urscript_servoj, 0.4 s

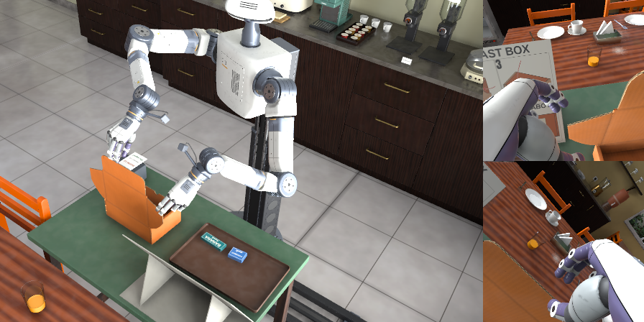R joints 103 6 -106 81 57 -55 63, 656 102 349, 26 -6 -96, 87 45 21, 30, tips 15 25 124, 24 69 125, 6 69 125, -10 40 66, -21 39 60. L joints 15 32 -2 114 29 -79 56, 578 289 241, 26 -45 -86, -87 -50 0, 66, tips 15 -6 124, 24 -87 125, 7 -88 125, -10 -40 66, -22 -39 59. Torso joints 805. Base. Camera 1167 1436 1445, -48 -62 -62, -82 57 7
servoj([1.8059, 0.0992, -1.8521, 1.4068, 0.9974, -0.9624, 1.0913]) # right
rq_move(176) # right
set_thumb([0.015, 0.025, 0.124]) # right
set_index([0.024, 0.069, 0.125]) # right
set_middle([0.006, 0.069, 0.125]) # right
set_ring([-0.010, 0.040, 0.066]) # right
set_little([-0.021, 0.039, 0.060]) # right
servoj([0.2699, 0.5507, -0.0292, 1.9963, 0.5113, -1.3714, 0.9695]) # left
rq_move(79) # left
set_thumb([0.015, -0.006, 0.124]) # left
set_index([0.024, -0.087, 0.125]) # left
set_middle([0.007, -0.088, 0.125]) # left
set_ring([-0.010, -0.040, 0.066]) # left
set_little([-0.022, -0.039, 0.059]) # left
set_torso([0.805])
set_base([0.000, 0.000, 0.0000])

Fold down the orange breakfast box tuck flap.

servoj([1.8129, 0.0608, -1.8613, 1.3970, 0.9818, -0.9819, 1.0895]) # right
rq_move(177) # right
set_thumb([0.015, 0.024, 0.124]) # right
set_little([-0.021, 0.040, 0.060]) # right
servoj([0.2757, 0.5487, -0.0194, 1.9685, 0.5205, -1.3487, 0.9626]) # left
rq_move(78) # left
set_thumb([0.015, -0.005, 0.124]) # left
set_index([0.024, -0.088, 0.125]) # left
set_little([-0.021, -0.039, 0.059]) # left
